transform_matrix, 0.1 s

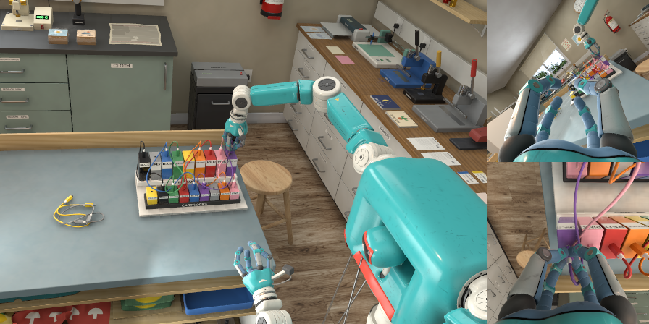R 335 -707 145, 3 -5 -100, 71 -70 6, 5, tips 0 -6 122, 8 0 122, 0 12 123, -10 0 122. L 418 -149 184, 8 -96 26, -100 -8 1, 30, tips 0 22 123, 22 0 123, 0 -22 123, -22 0 123. Base. Camera 774 746 1123, -26 -78 -56, -96 24 12
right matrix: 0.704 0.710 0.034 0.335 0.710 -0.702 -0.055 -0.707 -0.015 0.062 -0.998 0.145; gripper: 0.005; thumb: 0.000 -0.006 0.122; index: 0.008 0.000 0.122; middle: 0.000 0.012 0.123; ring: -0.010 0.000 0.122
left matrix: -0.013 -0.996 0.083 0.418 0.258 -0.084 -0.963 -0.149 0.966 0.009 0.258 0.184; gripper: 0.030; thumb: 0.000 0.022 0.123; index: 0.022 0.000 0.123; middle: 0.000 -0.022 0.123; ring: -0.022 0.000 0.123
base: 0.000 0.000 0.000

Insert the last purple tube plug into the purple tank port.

right matrix: 0.704 0.710 0.030 0.334 0.711 -0.702 -0.048 -0.707 -0.013 0.055 -0.998 0.139; gripper: 0.000; thumb: 0.000 0.026 0.091; index: -0.033 0.000 0.074; middle: 0.000 -0.032 0.072; ring: 0.032 0.000 0.072
left matrix: -0.012 -0.996 0.084 0.418 0.257 -0.084 -0.963 -0.150 0.966 0.010 0.257 0.183; thumb: 0.000 0.021 0.123; middle: 0.000 -0.021 0.123; ring: -0.022 0.000 0.124
